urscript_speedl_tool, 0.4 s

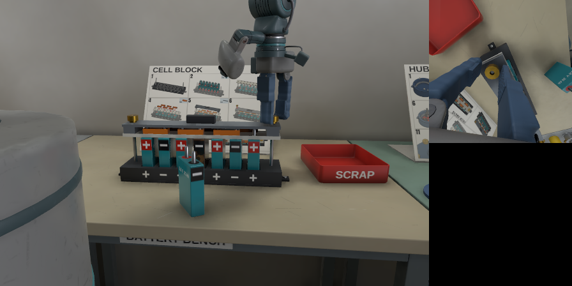R 122 126 726, 0 100 0, -77 0 -64, 37. Base. Camera 1079, 0 25 97, 100 1 0

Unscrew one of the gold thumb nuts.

speedl(in_tool([-0.030, -0.013, 0.002, -0.01, 0.01, 2.19]), a=5)
rq_move(150)
set_base([0.000, 0.000, 0.000])
